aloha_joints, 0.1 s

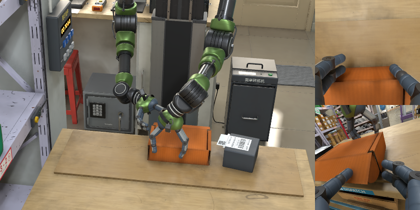R joints -7 -20 78 111 -60 -19, 436 -49 57, 90 38 -20, 33 -91 -25, 52, tips 0 -36 146, 12 34 147, -12 33 147. L joints -14 26 62 39 -76 87, 640 21 71, 19 -1 -98, -13 -99 -2, 80, tips 0 49 145, 12 -48 147, -12 -48 146. Torso joints 770. Base. Camera 2180 101 1116, -87 -7 -49, -10 99 4
[-0.239, 0.455, 1.083, 0.678, -1.331, 1.510, 0.63, 0.000, 0.049, 0.145, 0.012, -0.048, 0.147, -0.012, -0.048, 0.146, -0.126, -0.351, 1.368, 1.942, -1.055, -0.328, 0.41, 0.000, -0.036, 0.146, 0.012, 0.034, 0.147, -0.012, 0.033, 0.147, 0.770, 0.000, 0.000, 0.000]

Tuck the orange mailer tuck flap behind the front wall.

[-0.241, 0.443, 1.079, 0.678, -1.313, 1.504, 0.63, 0.000, 0.049, 0.145, 0.012, -0.047, 0.146, -0.012, -0.048, 0.146, -0.056, -0.320, 1.386, 1.725, -1.102, -0.240, 0.41, 0.000, -0.036, 0.146, 0.012, 0.034, 0.147, -0.012, 0.033, 0.147, 0.770, 0.000, 0.000, 0.000]
